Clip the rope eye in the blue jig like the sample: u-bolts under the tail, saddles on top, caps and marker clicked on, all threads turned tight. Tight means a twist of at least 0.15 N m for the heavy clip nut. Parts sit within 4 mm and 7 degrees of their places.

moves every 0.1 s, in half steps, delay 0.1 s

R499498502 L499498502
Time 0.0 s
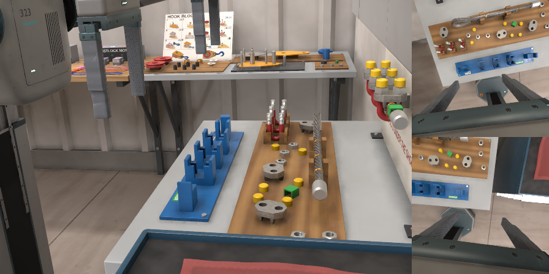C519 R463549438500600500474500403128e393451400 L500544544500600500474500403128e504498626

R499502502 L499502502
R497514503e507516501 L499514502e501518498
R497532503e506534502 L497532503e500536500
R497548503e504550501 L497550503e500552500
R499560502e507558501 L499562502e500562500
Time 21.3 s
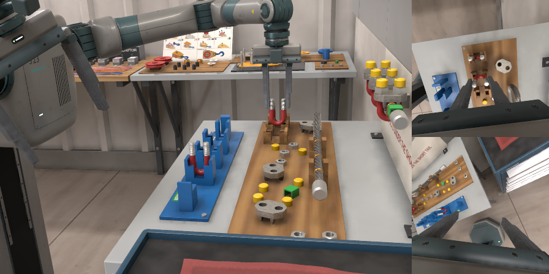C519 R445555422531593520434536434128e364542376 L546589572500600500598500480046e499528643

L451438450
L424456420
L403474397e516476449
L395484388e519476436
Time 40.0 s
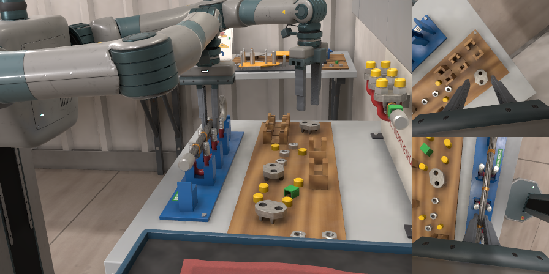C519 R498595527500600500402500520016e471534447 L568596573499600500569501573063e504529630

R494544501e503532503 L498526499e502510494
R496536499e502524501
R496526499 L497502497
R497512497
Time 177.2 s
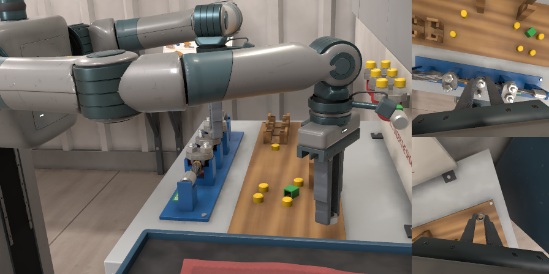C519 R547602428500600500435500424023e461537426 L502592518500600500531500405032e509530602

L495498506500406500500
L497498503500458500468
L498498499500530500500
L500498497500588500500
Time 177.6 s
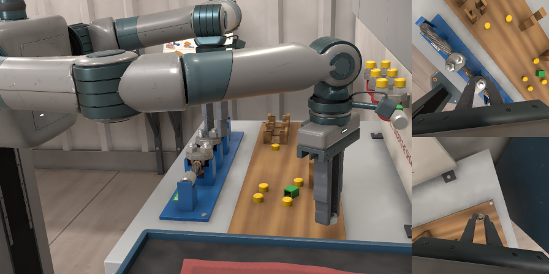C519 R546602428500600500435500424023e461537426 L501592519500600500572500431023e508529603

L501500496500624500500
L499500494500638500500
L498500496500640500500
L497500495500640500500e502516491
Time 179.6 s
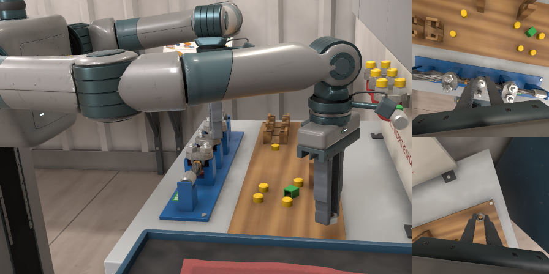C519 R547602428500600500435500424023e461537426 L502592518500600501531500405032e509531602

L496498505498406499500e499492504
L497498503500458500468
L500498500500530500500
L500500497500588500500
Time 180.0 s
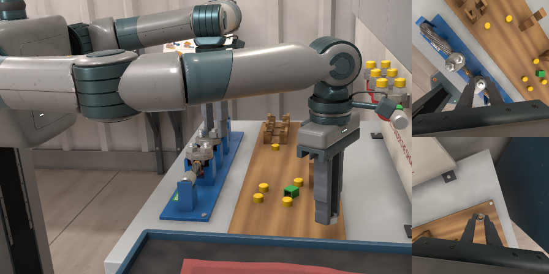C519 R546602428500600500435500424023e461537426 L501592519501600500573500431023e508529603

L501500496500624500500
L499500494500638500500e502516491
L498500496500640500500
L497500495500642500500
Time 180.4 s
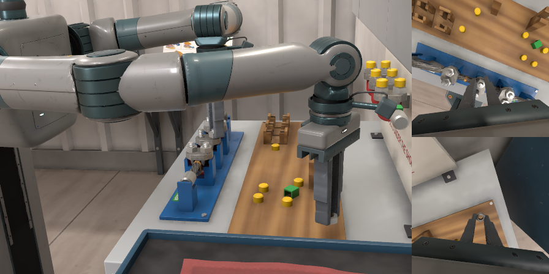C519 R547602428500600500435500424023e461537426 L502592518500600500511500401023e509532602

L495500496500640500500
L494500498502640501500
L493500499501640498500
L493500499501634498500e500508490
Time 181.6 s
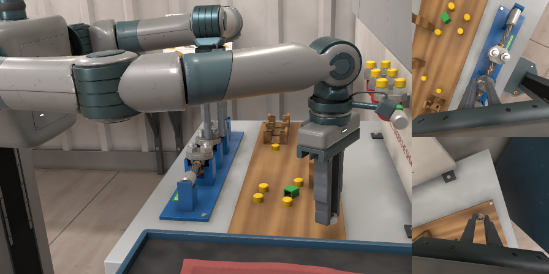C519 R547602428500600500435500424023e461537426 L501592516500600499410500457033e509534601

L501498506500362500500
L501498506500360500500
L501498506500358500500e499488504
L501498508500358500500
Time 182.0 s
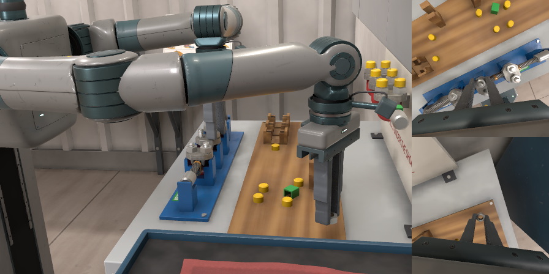C519 R547602428500600500435500424023e461537426 L502592517500600500469500405032e509533602

L498498509500360500500
L496498507499360502500
L495498506499368502500e498486506
L496498505500406500500
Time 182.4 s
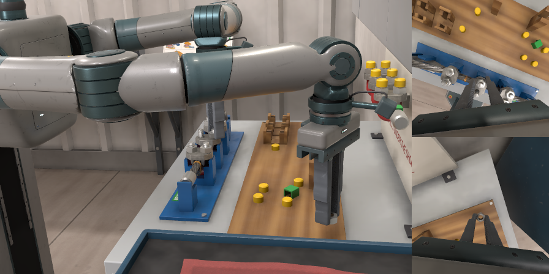C519 R547602428500600500435500424023e461537426 L501592518500600500550500414032e509530603

L497498503500458500468
L498498499500530500500
L500498497500588500500
L501498496500624500500
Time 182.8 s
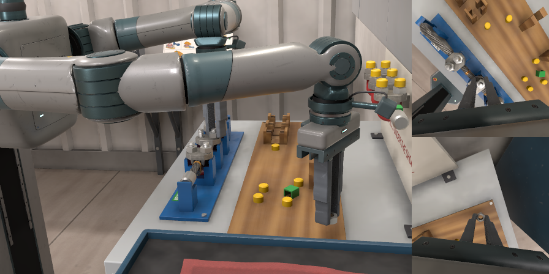C519 R546602428500600500435500424023e461537426 L502592519500600500564500424023e508530603

L498500496500636500500
L498500496500640500500
L497500495500640500500e502516491
L495500496500642500500
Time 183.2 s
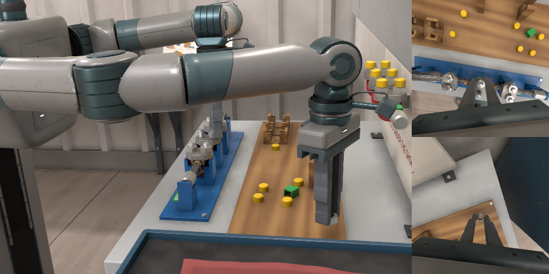C519 R547602428500600500435500424023e461537426 L502592517501600500490500400023e509533602

L494500498500642500500
L493500499500642500500
L493500499501632498500
L494500501501594498500
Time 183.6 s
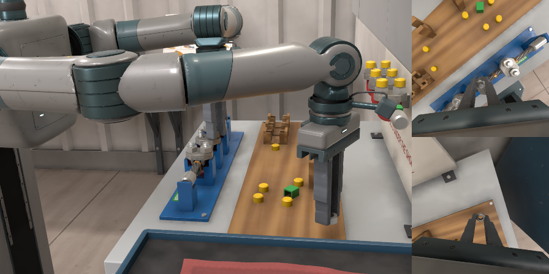C519 R546602428500600500435500424023e461537426 L501592516500600499419500441023e509535601

L496498502501542498510
L499498504502470501509e500494497
L502498504500412500500
L503498505500376500500
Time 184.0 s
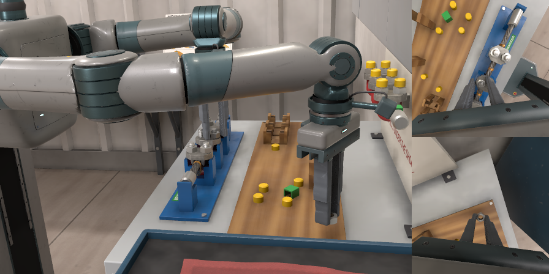C519 R547602428500600500435500424023e461537426 L501592517500600500410500456032e509534601

L503498505500364500500
L502498507500360500500
L499498507500358500500e499490507
L498498509500358500500
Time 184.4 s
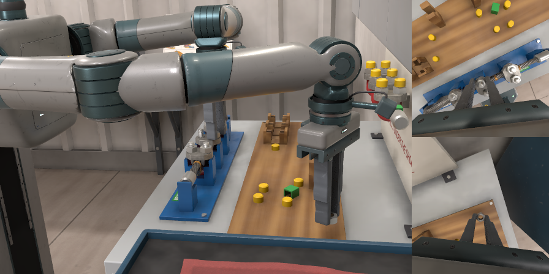C519 R547602428500600500435500424023e461537426 L502592517500600500469500405032e509533601

L498498509499360502500
L496498507497360500500
L495498506498368499500e498486506
L496498505500406500500
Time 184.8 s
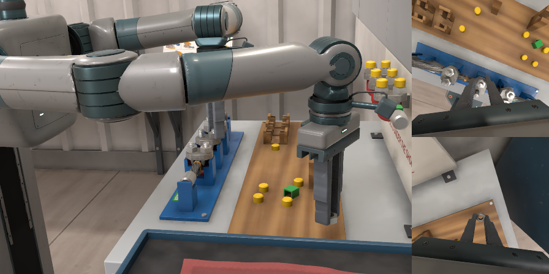C519 R547602428500600500435500424023e461537426 L502592518500600500550500414032e509531603

L497498503500458500468
L498498499500530500500
L500498497500588500500
L501498496500624500500
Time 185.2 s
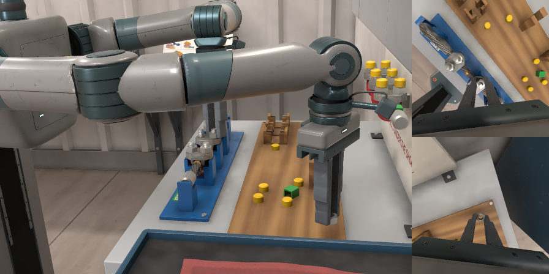C519 R547602428500600500435500424023e461537426 L501592519500600500564500424023e509530603

L499498494500636500500
L498498496500640500500
L497498495500640500500e502514491
L495498496500642500500
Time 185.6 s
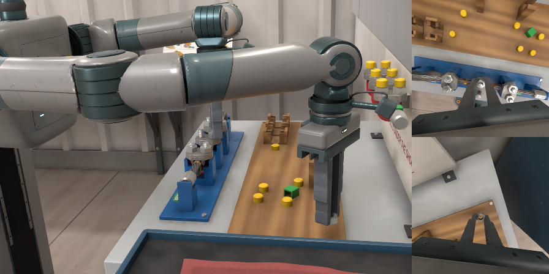C519 R547602428500600500435500424023e461537426 L502593517500600500490500400023e509533602

L494498498500642500500
L494498498500642500500
L493498499501632498500
L494498501501594498500
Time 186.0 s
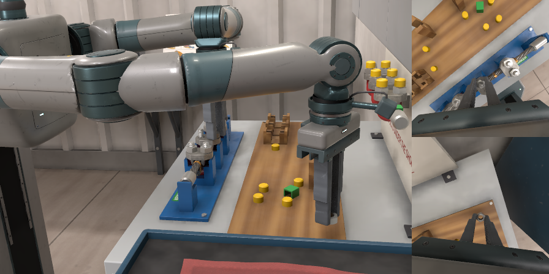C519 R547602428500600500435500424023e461537426 L501593516500600499419500441023e509535601

L496498502501542498510
L499498504500470500509e499494502
L501498506500412500500
L502498507500376500500
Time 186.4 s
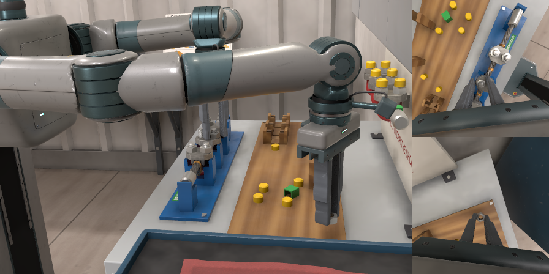C519 R546602428500600500435500424023e461538426 L501593517500600500410500456032e509535601

L501498506500364500500
L501498506500360500500
L499498507499360502500
L499498507499358502500e499488507
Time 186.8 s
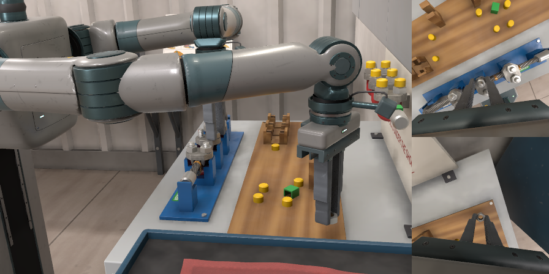C519 R547602428500600500435500424023e461537426 L501593517501600500469500405032e509533602

L496498507499358502500
L495498506500358500500
L493500505500368500500
L496500502500406500500
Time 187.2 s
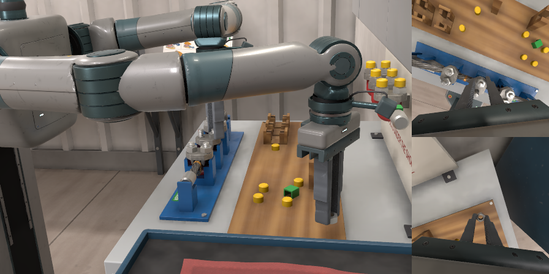C519 R546602428500600500435500424023e461537426 L501593518500600500551500414032e509530603

L499498502500458500468
L500498500500528500500
L500498500500584500500
L498498499500620500500e501510496
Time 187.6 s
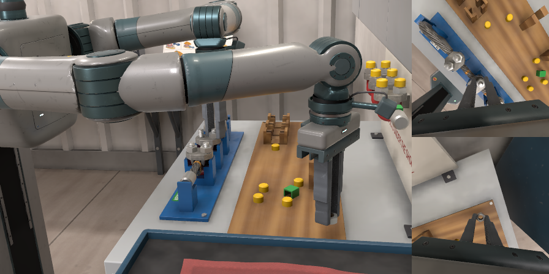C519 R547602428500600500435500424023e461537426 L501593518500600500565500424023e509531602

L498498499500632500500
L498498499500630500500
L497498497500626500500
L496498499500614500500
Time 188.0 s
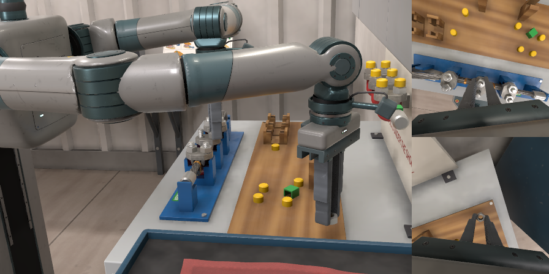C519 R547602428500600500435500424023e461537426 L501593518500600500495500400023e509533602

L496498499500600500500
L497498500500582500500
L496498502500566500500
L497498503498548499500
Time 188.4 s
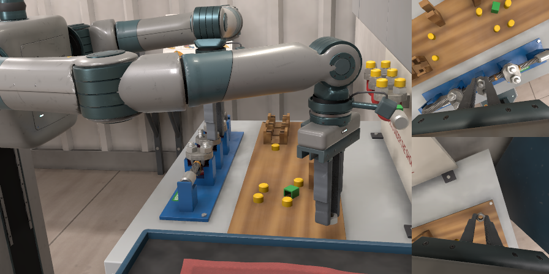C519 R547602428500600500435500424023e461537426 L501593517500600500446500416023e509534601

L497498503500534500500
L497498503500520500500
hold
hold
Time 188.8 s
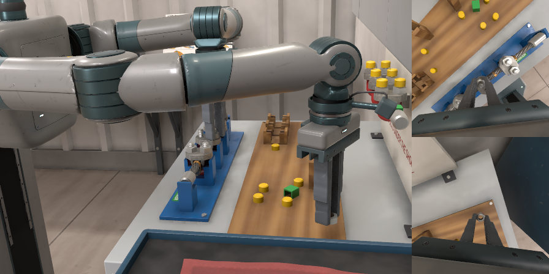C519 R546602428500600500435500424023e461537426 L501593517500600500429500430023e509535601

hold
L499496504501504498510
R496496505 L499496504501502498509
R488494518498496499500 L499494502
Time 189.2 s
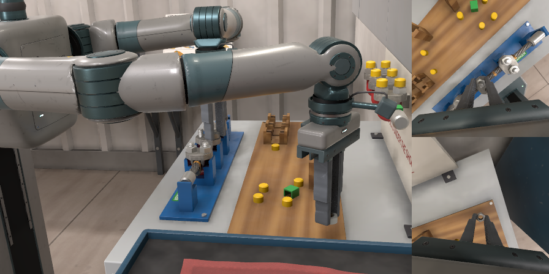C519 R547602428500600500435500424023e461537426 L501593517500600500428500431033e509535601

R475488537498492499500 L497494500500500500500
R457482563500482500500 L497484500
R443476585502474501500 L500470503
R430472608502464501500 L515454513
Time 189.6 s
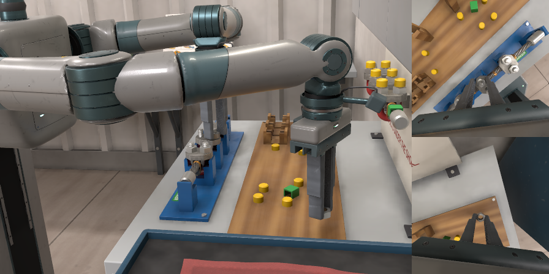C519 R542600435500600499440499420023e457536420 L501591517500600500427500431032e509533601

R423468620502456501500 L537448528500498500503e495466525
R417466626502448501500 L569456549500496500500e495474545
R418466629502442501500 L595470564500492500500e494488557
R418466629500438503500 L611486576500490500500
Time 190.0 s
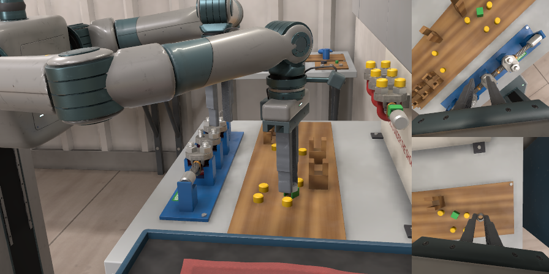C519 R532596452501600499459500409023e454534416 L507584521500600500428500431035e508529605

R419468628500436503500 L616494576500490500500
R416468628500436503500 L608498573501492498500
R416468628502436504500e522480533 L596496566500494497500
R416466628503436503500 L575496551500496497500
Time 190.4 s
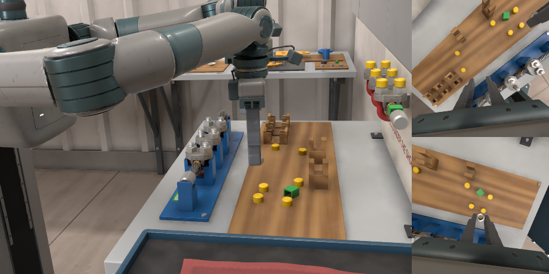C519 R517590476501600499500499400023e455530419 L528583534499600500432499427035e507530616

R416466628502438501500 L555498537500496497500
R419466628502442501500 L530498520
R419468625500448503500
R424470619500456503500
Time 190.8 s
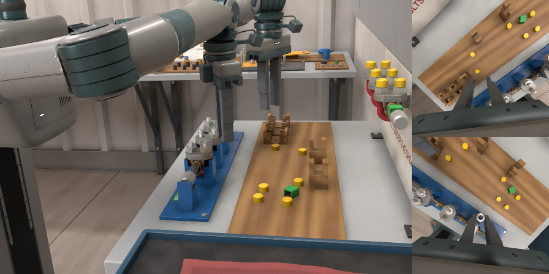C519 R503585498501600499535499406023e461526427 L538582540500600500433500425035e507530618

R430476608502464501500 L497498500
R444490584502474501500
R460504558502484501500
R476512529
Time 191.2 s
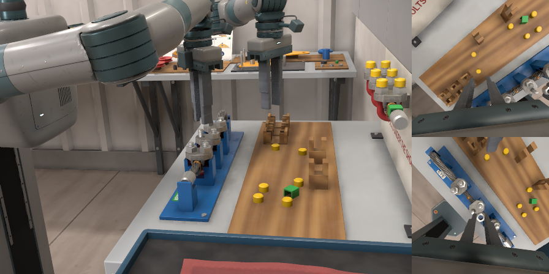C519 R492581516500600499553499415023e466524437 L538582541500600500433500425035e507530618

R490512512
R496508502
hold
hold
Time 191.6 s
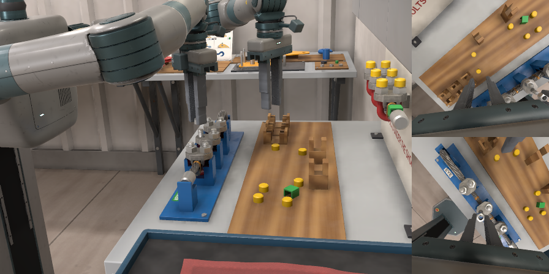C519 R491584518500600500555500416023e466526438 L538582540500600500433500425035e507530618

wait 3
L497498497
R497498497
hold
hold
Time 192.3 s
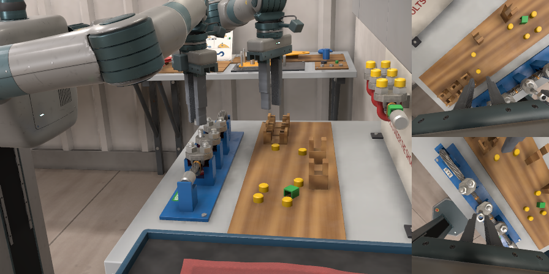C519 R491584518500600500555500416023e466526438 L538582540500600500433500425035e507530618

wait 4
R500506500
R499516502
R499522502
R499524502e501512498
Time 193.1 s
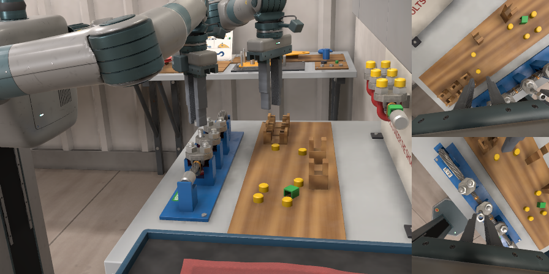C519 R491585518500600500555500416023e467527438 L538582540500600500433500425035e507530618

R498524499
R498524499
hold
R498508499500508500500
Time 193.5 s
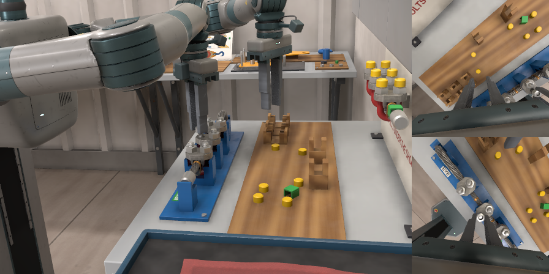C519 R491590519500600500555500416023e467529438 L538582540500600500433500425035e507530618

R497500500500544500500
R496500502500588500500
R497500503500620500500 L498498499
R496500505500634500500
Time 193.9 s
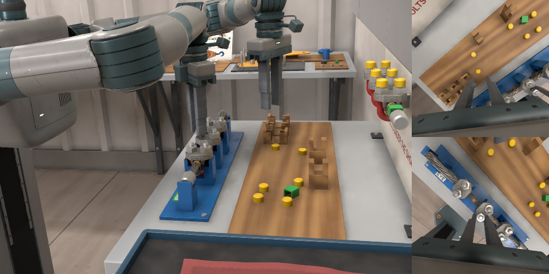C519 R491590519500600500527500404023e467528438 L538582540500600500433500425035e507530618

R499500504500636500500e499480504
R499502504500636500500
R500502503500636500500
R500500503500630500500
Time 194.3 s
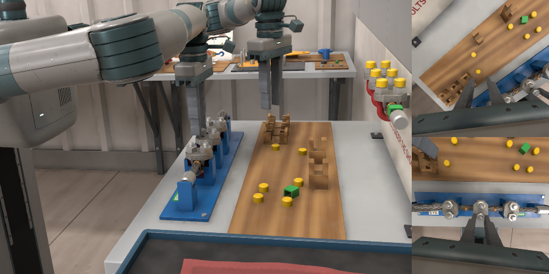C519 R491590520500600500449500414023e466524439 L538582540500600500433500425035e507530618

R500500503500592500500
hold
hold
R498500499499504502500
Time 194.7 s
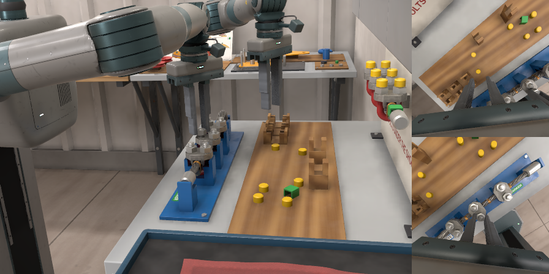C519 R491590520500600500414500449023e466522439 L538582540500600500433500425035e507530618

hold
hold
hold
R497500497500452500510
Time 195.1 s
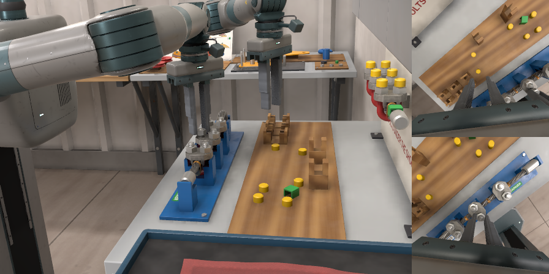C519 R491590520500600500413500450023e466522439 L538582540500600500433500425035e507530618

R495500496500406500509e501514498
R494500495500370500500
R494498495500362500500
R495498493500360500500
